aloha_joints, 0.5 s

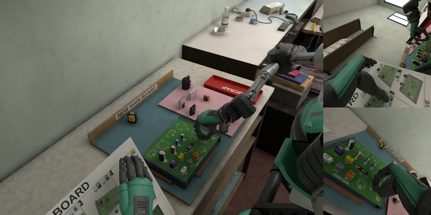R joints 66 34 -92 125 19 -89 88, 394 -16 74, 6 -2 -100, 100 6 6, 5, tips 15 38 123, 23 56 125, 6 59 125, -10 43 56, -22 42 51. L joints 107 119 -123 117 2 41 42, 396 362 220, 74 -33 -59, -27 65 -71, 96, tips 15 12 123, 21 -106 124, 4 -106 125, -13 -107 122, -28 -104 102. Torso joints 274. Base. Camera 106 604 765, 48 -61 -63, -80 -60 -3
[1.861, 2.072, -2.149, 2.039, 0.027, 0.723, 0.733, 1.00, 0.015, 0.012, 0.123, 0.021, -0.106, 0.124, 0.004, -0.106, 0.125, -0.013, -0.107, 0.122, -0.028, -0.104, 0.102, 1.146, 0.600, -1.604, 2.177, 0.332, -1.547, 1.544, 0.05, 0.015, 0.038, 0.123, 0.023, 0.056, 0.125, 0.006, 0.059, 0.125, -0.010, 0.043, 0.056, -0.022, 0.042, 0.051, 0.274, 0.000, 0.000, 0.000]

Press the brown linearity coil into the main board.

[1.861, 2.072, -2.149, 2.038, 0.027, 0.723, 0.733, 1.00, 0.015, 0.012, 0.123, 0.021, -0.106, 0.124, 0.004, -0.106, 0.125, -0.013, -0.107, 0.122, -0.028, -0.104, 0.102, 1.146, 0.612, -1.616, 2.166, 0.334, -1.496, 1.500, 0.00, 0.016, 0.052, 0.118, 0.022, 0.050, 0.122, 0.006, 0.050, 0.121, -0.010, 0.042, 0.056, -0.021, 0.041, 0.051, 0.274, 0.000, 0.000, 0.000]
